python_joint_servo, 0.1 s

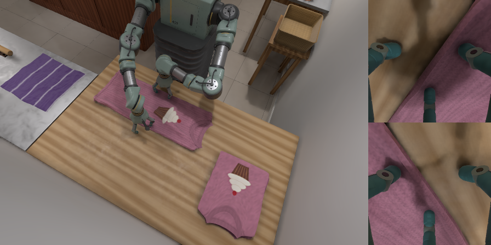R joints 82 -9 -111 34 -104 86 -102, 611 25 18, 0 -1 -100, 50 -87 0, 82, tips 0 -49 147, 42 25 147, -42 24 147. L joints 70 18 -96 119 -147 108 127, 350 25 18, 0 0 -100, 50 87 0, 81, tips 0 49 146, 42 -24 147, -42 -24 147. Torso joints 371. Base. Camera 963 391 1003, -43 -15 -89, -45 89 7
right.servo_j([1.431, -0.151, -1.932, 0.601, -1.810, 1.509, -1.783])
right.gripper.move(0.082)
right.move_thumb(0.000, -0.049, 0.147)
right.move_index(0.042, 0.025, 0.147)
right.move_middle(-0.042, 0.024, 0.147)
left.servo_j([1.226, 0.318, -1.667, 2.076, -2.565, 1.889, 2.219])
left.gripper.move(0.081)
left.move_thumb(0.000, 0.049, 0.146)
left.move_index(0.042, -0.024, 0.147)
left.move_middle(-0.042, -0.024, 0.147)
torso.move(0.371)
base.move(0.000, 0.000, 0.000)

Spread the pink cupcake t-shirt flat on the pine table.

right.servo_j([1.424, -0.155, -1.932, 0.590, -1.809, 1.505, -1.789])
right.move_index(0.043, 0.025, 0.147)
right.move_middle(-0.043, 0.024, 0.147)
left.servo_j([1.222, 0.318, -1.669, 2.068, -2.563, 1.886, 2.215])
left.gripper.move(0.082)
left.move_index(0.043, -0.024, 0.147)
left.move_middle(-0.043, -0.024, 0.147)
